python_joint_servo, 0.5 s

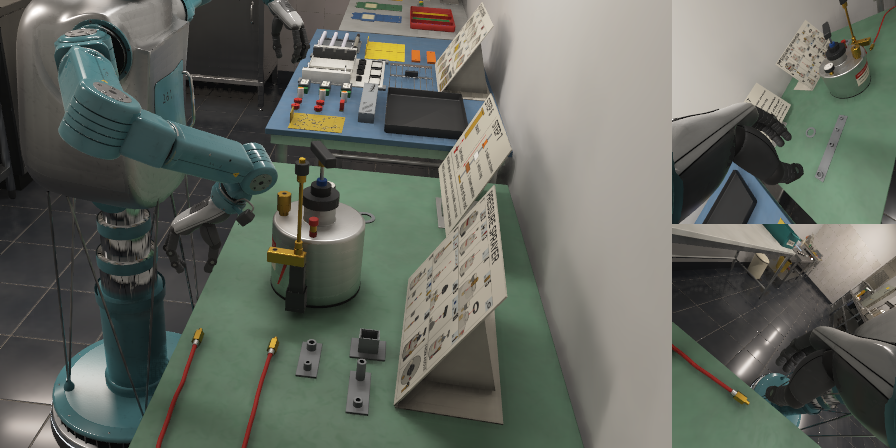R joints 104 69 -124 113 105 -92 -142, 282 -374 179, 0 0 -100, -100 -4 0, 34, tips 15 22 124, 24 71 125, 7 71 126. L joints 121 102 -92 138 98 -72 8, 335 337 385, 0 0 -100, -87 50 0, 39, tips 15 -20 124, 23 -74 126, 6 -74 125. Torso joints 322. Base. Camera 598 -1424 868, -5 88 -48, 99 10 6
right.servo_j([1.806, 1.196, -2.166, 1.977, 1.840, -1.611, -2.472])
right.gripper.move(0.034)
right.move_thumb(0.015, 0.022, 0.124)
right.move_index(0.024, 0.071, 0.125)
right.move_middle(0.007, 0.071, 0.126)
left.servo_j([2.118, 1.783, -1.612, 2.407, 1.715, -1.253, 0.139])
left.gripper.move(0.039)
left.move_thumb(0.015, -0.020, 0.124)
left.move_index(0.023, -0.074, 0.126)
left.move_middle(0.006, -0.074, 0.125)
torso.move(0.322)
base.move(0.000, 0.000, 0.000)

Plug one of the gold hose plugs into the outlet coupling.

right.servo_j([1.484, 1.062, -2.121, 1.764, 1.727, -1.394, -2.545])
right.move_index(0.024, 0.072, 0.125)
right.move_middle(0.007, 0.072, 0.126)
left.servo_j([2.117, 1.783, -1.613, 2.407, 1.713, -1.251, 0.139])
left.gripper.move(0.040)
left.move_index(0.023, -0.074, 0.125)
